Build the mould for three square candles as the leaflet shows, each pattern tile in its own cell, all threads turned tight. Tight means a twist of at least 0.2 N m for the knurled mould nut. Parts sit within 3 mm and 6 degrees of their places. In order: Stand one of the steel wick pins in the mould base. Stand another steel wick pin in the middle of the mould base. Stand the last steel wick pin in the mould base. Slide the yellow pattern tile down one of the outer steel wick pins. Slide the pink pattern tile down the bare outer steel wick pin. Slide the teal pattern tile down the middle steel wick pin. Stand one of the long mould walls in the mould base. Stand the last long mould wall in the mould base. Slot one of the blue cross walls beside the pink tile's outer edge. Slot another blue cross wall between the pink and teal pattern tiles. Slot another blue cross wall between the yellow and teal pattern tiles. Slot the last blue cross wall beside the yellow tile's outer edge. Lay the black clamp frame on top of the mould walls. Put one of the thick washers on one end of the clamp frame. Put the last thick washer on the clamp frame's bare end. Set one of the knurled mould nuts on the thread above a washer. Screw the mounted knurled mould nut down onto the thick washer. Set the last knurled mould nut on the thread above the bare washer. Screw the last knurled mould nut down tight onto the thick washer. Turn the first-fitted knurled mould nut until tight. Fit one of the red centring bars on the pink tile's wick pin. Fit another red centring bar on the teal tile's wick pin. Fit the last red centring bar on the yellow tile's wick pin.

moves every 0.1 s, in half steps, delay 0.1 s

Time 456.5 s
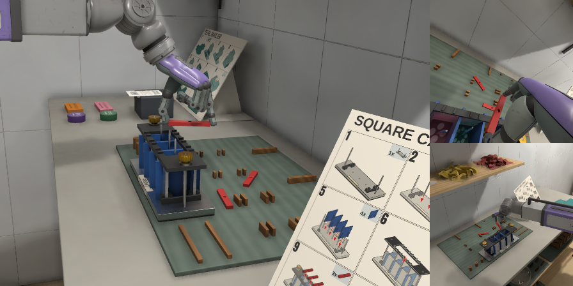C518 R486564485498600499600503508048t515501622i515596621m507532573r492529566l483531559e440512464

R443500545502464500500
R453502539502470500500
R463508530502476500500
R477510517502486500500
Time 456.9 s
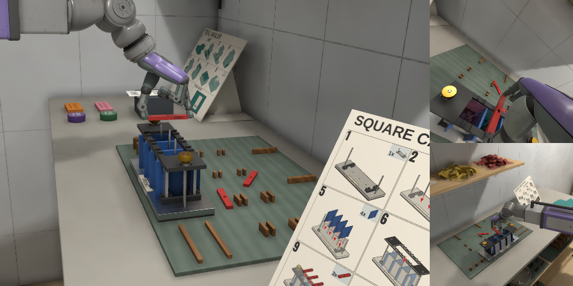C518 R477564492498600499596502528048t515501622i515596621m507532573r492529566l483531559e433513466

R488508507501492502500
R496504501
hold
hold
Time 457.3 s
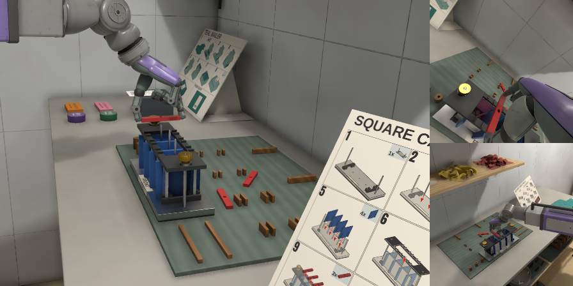C518 R475566494497600499594503533048t515501622i515596621m507532573r492529566l483531559e432514466

hold
hold
R500502500500500498500
R501506504502502499500
R501512504502502499500
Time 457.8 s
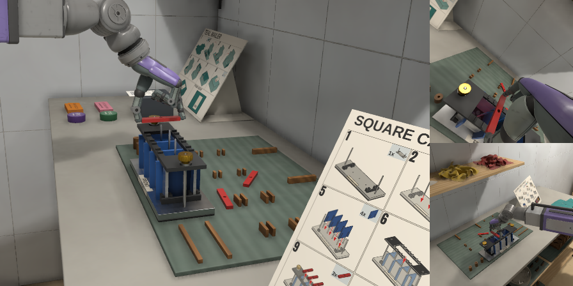C518 R475567495497600500594502533048t515501622i515596621m507532573r492529566l483531559e432514466

R501514504
R500512502
R500508500
R500506498
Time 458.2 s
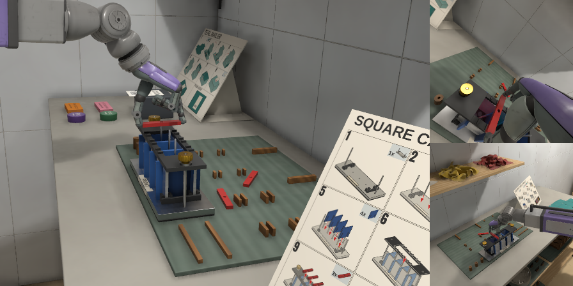C518 R475569496498600501595502532048t515501622i515596621m507532573r492529566l483531559e432517467

R500504498
hold
hold
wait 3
R500502498
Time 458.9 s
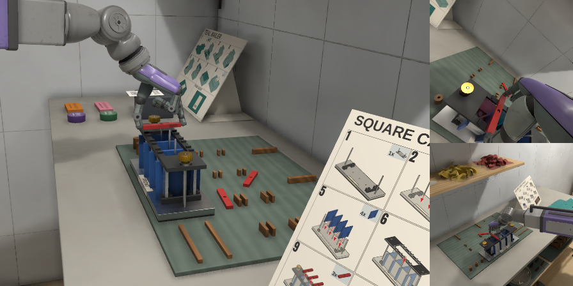C518 R475570496498600501595502532048t515501622i515596621m507532573r492529566l483531559e432517467

R500506500
R499508504502500499500
R498510510
R499510510
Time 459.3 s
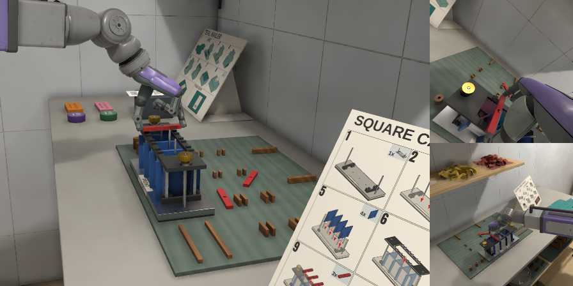C518 R475572498498600502595501532048t515501622i515596621m507532573r492529566l483531559e432519468

R500510508
R500508502502498500500
R498508500
R499506498
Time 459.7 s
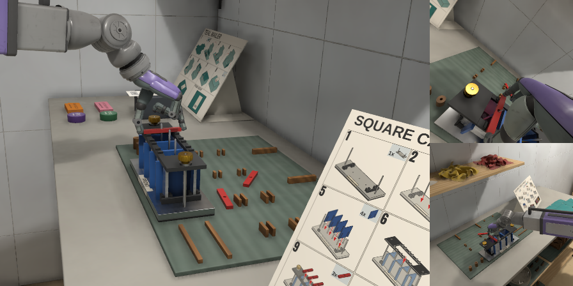C518 R475574499498600502594501533048t515501622i515596621m507532573r492529566l483531559e432521468

R500504498
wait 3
R500498498
R500496498
R498496500
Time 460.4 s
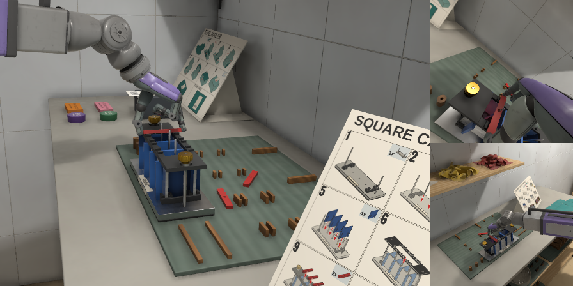C518 R475574499498600502594501533048t515501622i515596621m507532573r492529566l483531559e432521469

R498496501
R498498501
R500500500
R500502500
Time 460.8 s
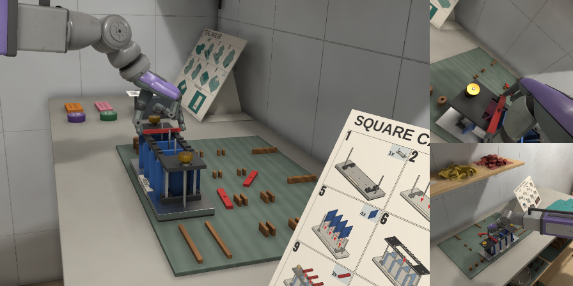C518 R475574499498600502594501533048t515501622i515596621m507532573r492529566l483531559e432521469

R500504498
R499502498
hold
hold
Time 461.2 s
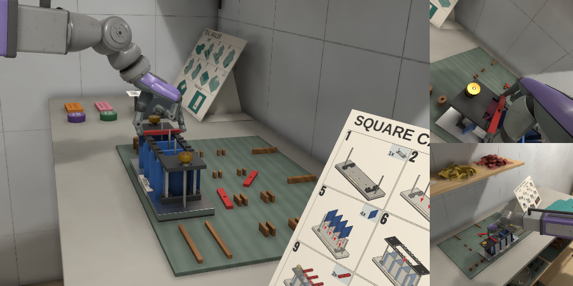C518 R475575499498600502594501533048t515501622i515596621m507532573r492529566l483531559e432522469

hold
hold
Rt500504500i500497501
Rt501500500i501500500r500499500
Rt500499500i500501500r500499500
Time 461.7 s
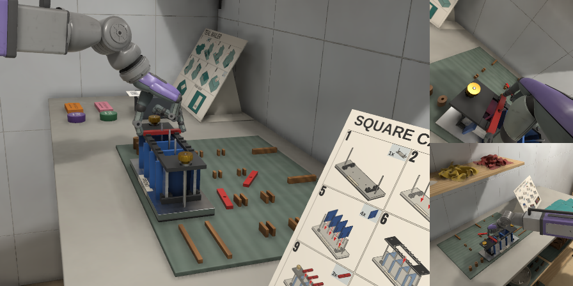C518 R475575499498600502594501533049t514500622i515596621m507532573r492529566l483531559e432522469

Rr500500499
Rt500499500i500501500r500501500
Rt500499500i500501500
Rt500495500i500504498m500500501
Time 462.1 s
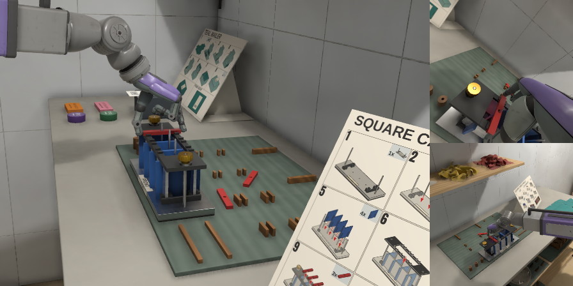C518 R475575499498600502594501533051t514499622i515598620m507532573r492529567l483531559e432522469

Rt500494500i500504499m500501507r499500503l500499504
Rm500502509r499502505l499500504
Rm500503509r499501505l500499506
R500496498m500503507r499502505l500501507
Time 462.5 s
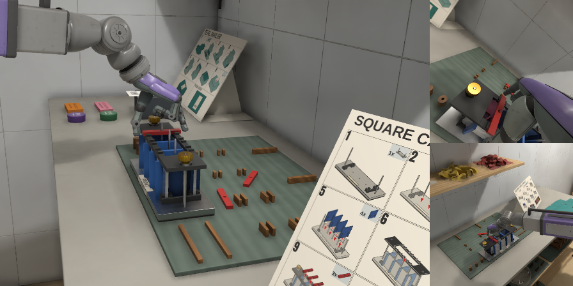C518 R475575499498600502594501533060t514493622i515602619m507534581r492530572l482531563e432522469

R500490498m500502505r500501503l500501506
R499480498t501500500r500501503l500502505
R499466498r500500502l500501502
R499460498l500501502
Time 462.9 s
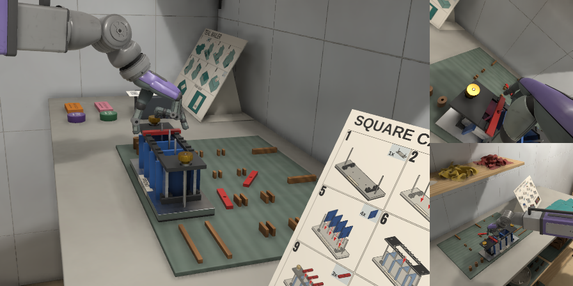C518 R475572499498600502594501533061t515493622i515602619m507536586r491532577l482532568e432519469

R500464498l500501502
R500474498
hold
hold
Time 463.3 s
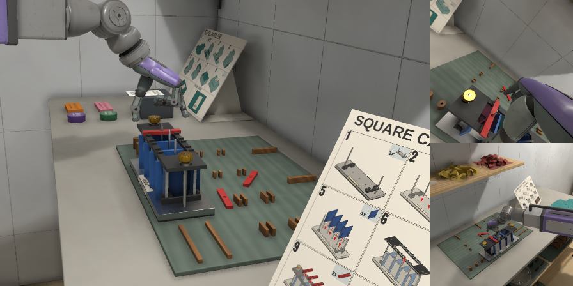C518 R475566499498600502594501533061t515493622i515602619m507536586r491532578l482532570e432514469

hold
R509496498500496500500t500499500i501500500
R519492497500490500500
R538490497498482500500
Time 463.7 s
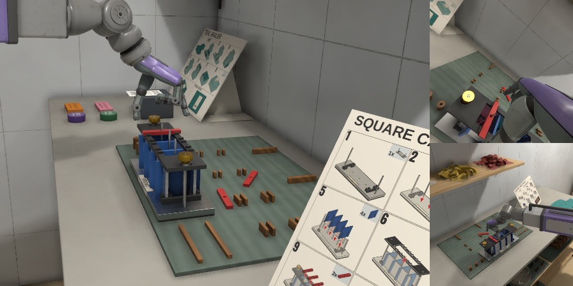C518 R477566499498600502593501536062t515492622i516602619m507536586r491532578l482532570e434514469

R554488497498474500500
R566488499500468500500
R573494498500464498500
R575510499500464498500
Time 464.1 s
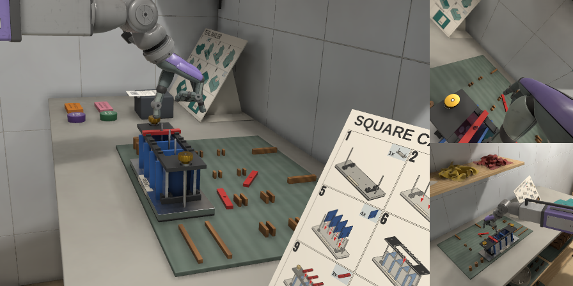C518 R491564500498600500582501557062t515492622i516602619m507536586r491532578l482532570e448513466

R575524499500464500500
R575538499500464500500
R577548497500462500500
R575554497499462498500
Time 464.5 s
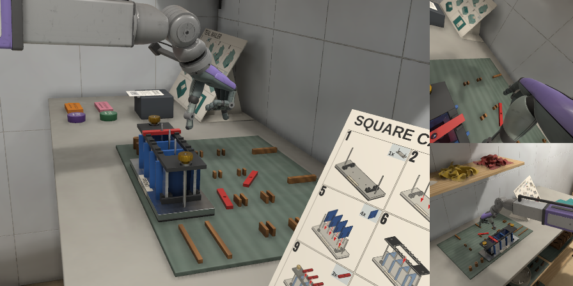C518 R505572500498600499567502575062t515492622i516602619m507536586r491532578l482532570e468519464

R575556499499464498500
R573556498500464498500
R571556498500464500500
R563550498500470500500
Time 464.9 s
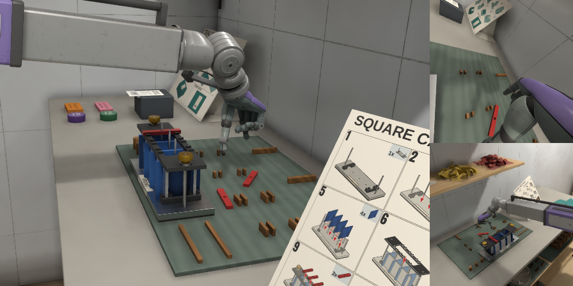C518 R520583500499600498545503589062t515492622i516602619m507536586r491532578l482532570e489529463

R550546498500476500500
R532532498500484498500
R515520498500492498500
R504510499
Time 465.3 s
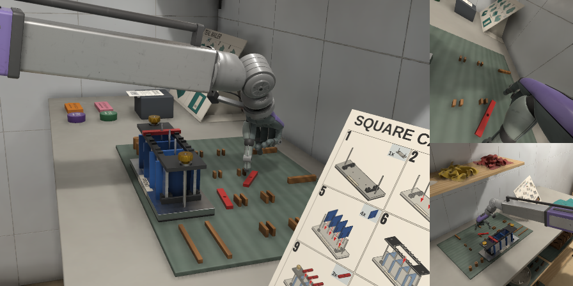C518 R528591500499600497533503594062t515492622i516602619m507536586r491532578l482532570e499536463

R500502498500500500500
hold
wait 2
R494504499
R492514500
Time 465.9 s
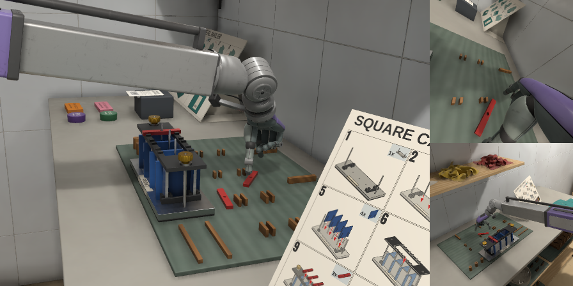C518 R528592500499600497534503594062t515492622i516602619m507536586r491532578l482532570e499537463

R490526499500498500500
R490532499
R492532498
R496530499
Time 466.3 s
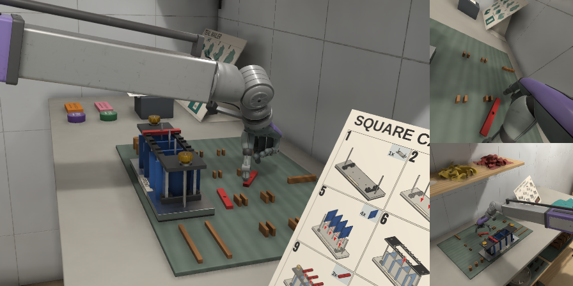C518 R526598500499600497533503594062t515492622i516602619m507536586r491532578l482532570e498542463

R498518500
R500508500
R499502498
hold
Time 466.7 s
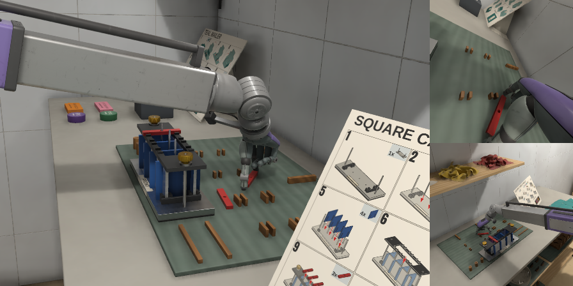C518 R526601500499600497533503594062t515492622i516602619m507536586r491532578l482532570e498545464

hold
R499500498500500500500t500504501i500498501
Rt500509502i500493502m500499497r500499497l501499498
Rt500514502i500489503m500498496r500499496l501499496
Rm500498496r500499496l502499496
Rt500511500i500495501m500498496r500499496l502500496
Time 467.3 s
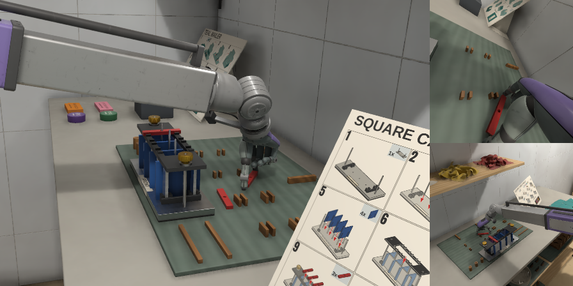C518 R526601500499600497533504594053t515496623i516594621m507534583r491531575l483531566e498544464

R500502500t500510500i500497501m500498496r500499496l502500496
Ri500496501m500499496r500499496l501499496
Ri500495501m500499496r500499496l500499496
Rt501510500i500494501m500499496r500499496
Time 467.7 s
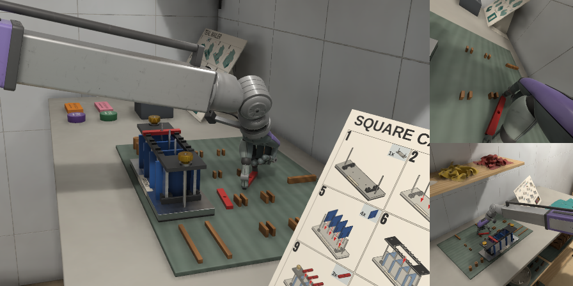C518 R526601500499600497533504594051t515497622i516594621m507533578r492529571l484531561e498544464

Rt501511500m500499496r500499496
Rm500500497r500499496l500501499
hold
R500498500
R500490500
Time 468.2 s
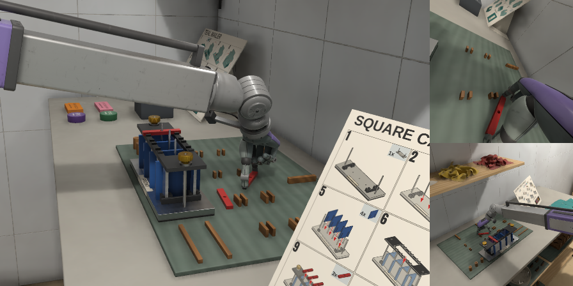C518 R526601500499600497533504594050t515499622i516594621m507532574r492528567l483531559e498544464

R498472500
R497452497t499507500m500500499r500501498
R493434496500504500500
R484426492500508500500
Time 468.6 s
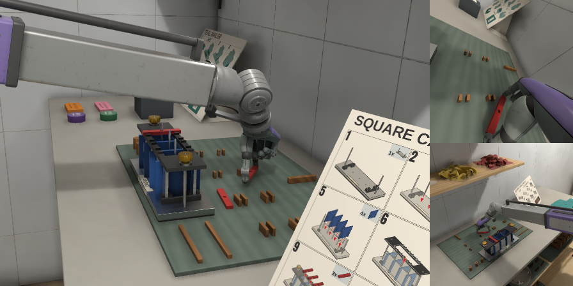C518 R526595500499600497533503594049t515500622i516595621m507532573r492529567l483531558e497537464

R469428486500516500500
R454434480500524500500
R442440475500532500500
R435446471500536500500
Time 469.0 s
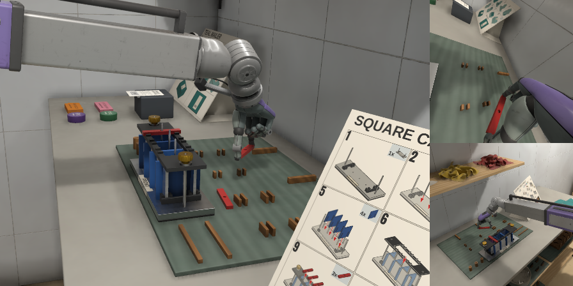C518 R519581497499600497545503589049t515500622i516595621m507532573r492529566l483531558e485525461

R431450470500538500500
R431450470500538500500
R431450470500538500500
R431450470500538500500
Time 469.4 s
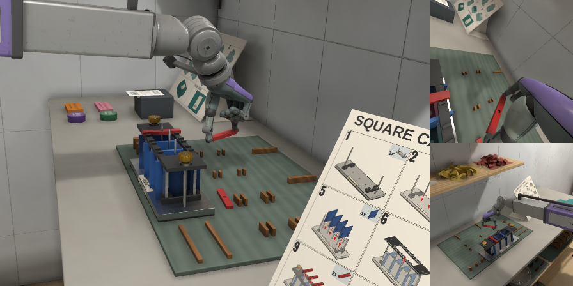C518 R503569490498600498570503572049t515500622i516595621m507532573r492529566l483531558e465517457

R431460470500538500500
R431466472500538502500
R431478470500536502500
R433488470498536501500
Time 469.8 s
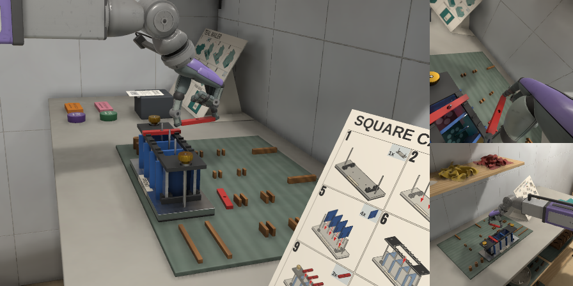C518 R491563485497600499585503553049t515500622i516595621m507532573r492529566l483531558e447511455

R442498475498532500500
R454506480498526500500
R471510486500516500500
R484510492500508502500
